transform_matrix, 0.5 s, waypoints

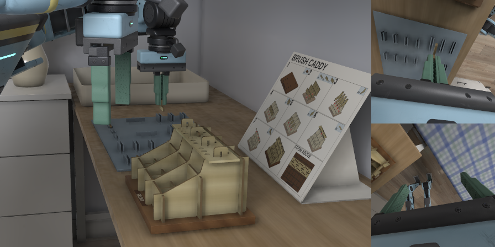R 462 -276 1042, 0 0 -100, 1 -100 -1, 110. L 430 344 923, -1 2 -100, -93 -38 0, 3. Base. Camera 637 -994 1200, -10 96 -24, 99 11 2
right matrix: 1.000 0.009 -0.004 0.462 0.009 -1.000 0.005 -0.276 -0.004 -0.005 -1.000 1.042; gripper: 0.110
left matrix: 0.376 -0.926 -0.010 0.430 -0.926 -0.376 0.017 0.344 -0.020 0.003 -1.000 0.923; gripper: 0.003
base: 0.000 0.000 0.000

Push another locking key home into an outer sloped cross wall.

right matrix: 1.000 0.000 0.000 0.462 0.000 -1.000 0.000 -0.275 0.000 0.000 -1.000 1.041
left matrix: 0.377 -0.926 0.008 0.492 -0.926 -0.377 0.005 0.256 -0.001 -0.009 -1.000 0.943; gripper: 0.000
